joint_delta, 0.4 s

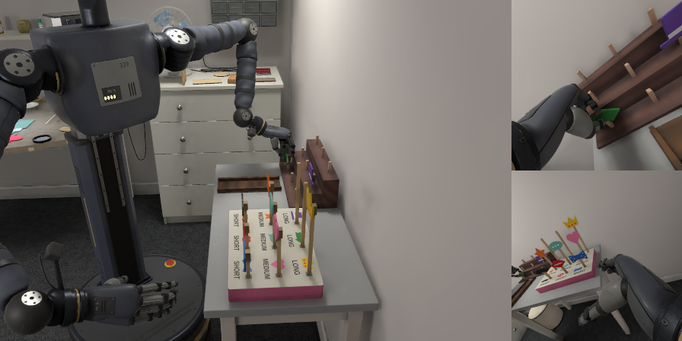R joints 41 44 -54 59 140 -65 -33, 545 -211 126, -39 80 -46, 88 47 8, 96, tips 15 -12 123, 21 106 124, 4 106 125, -13 107 122, -28 104 102. L joints 52 99 -125 121 -27 -67 147, 253 558 65, 22 25 -94, -63 -70 -34, 4, tips 15 -34 124, 17 -60 125, 7 -44 65, -10 -41 57, -22 -41 52. Torso joints 675. Base. Camera 1164 -497 719, -64 62 -46, 70 71 -1

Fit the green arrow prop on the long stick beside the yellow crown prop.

R500498500496500499498500 L501561588582567509396496t502485495i501513495m500499498r500499499l500499499 T501 B500500500
